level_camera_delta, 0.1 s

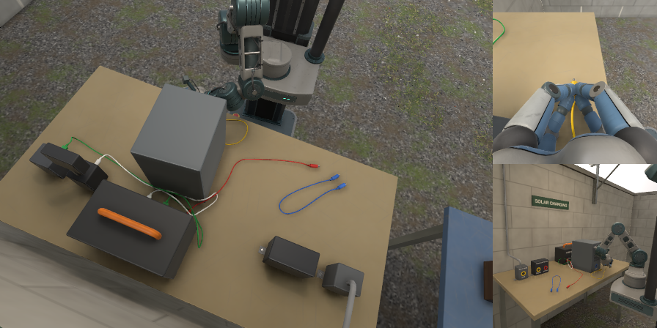R -187 858 642, -77 58 29, 63 58 52, 3, tips 0 -8 159, 10 0 160, 0 13 156, -14 0 156. Base. Camera 922, 8 90 42, 100 -9 0

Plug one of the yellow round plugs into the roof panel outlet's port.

R505496498500498498497t500512493i482500490m500493496r508500496
